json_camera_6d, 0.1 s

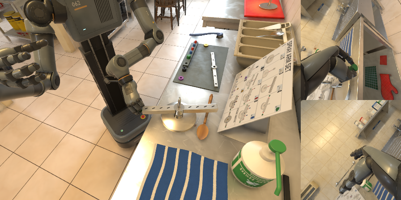R -253 -107 354, 93 -37 5, 28 58 -76, 96, tips 17 -13 122, 29 106 123, 6 107 125, -18 107 121. L -53 44 747, 43 60 67, -17 -68 71, 8, tips 18 -28 123, 25 -61 125, 6 -45 64, -14 -43 56. Base. Camera 1529, -9 -64 -76
{"right": {"position": [-0.253, -0.107, 0.354], "rotation": [-0.253, -0.721, -0.644, 0.278, 0.584, -0.763], "gripper": 0.096, "thumb": [0.017, -0.013, 0.122], "index": [0.029, 0.106, 0.123], "middle": [0.006, 0.107, 0.125], "ring": [-0.018, 0.107, 0.121]}, "left": {"position": [-0.053, 0.044, 0.747], "rotation": [-0.889, 0.416, 0.190, -0.165, -0.679, 0.715], "gripper": 0.008, "thumb": [0.018, -0.028, 0.123], "index": [0.025, -0.061, 0.125], "middle": [0.006, -0.045, 0.064], "ring": [-0.014, -0.043, 0.056]}, "base": [0.000, 0.000, 0.000]}

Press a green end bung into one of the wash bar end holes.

{"right": {"position": [-0.252, -0.107, 0.354], "rotation": [-0.253, -0.722, -0.645, 0.278, 0.584, -0.763], "gripper": 0.096, "thumb": [0.017, -0.013, 0.122], "index": [0.029, 0.106, 0.124], "middle": [0.006, 0.107, 0.125], "ring": [-0.018, 0.107, 0.121]}, "left": {"position": [-0.044, 0.043, 0.747], "rotation": [-0.891, 0.421, 0.173, -0.162, -0.648, 0.744], "gripper": 0.000, "thumb": [0.024, -0.065, 0.107], "index": [0.022, -0.026, 0.105], "middle": [0.006, -0.045, 0.064], "ring": [-0.014, -0.043, 0.056]}, "base": [0.000, 0.000, 0.000]}
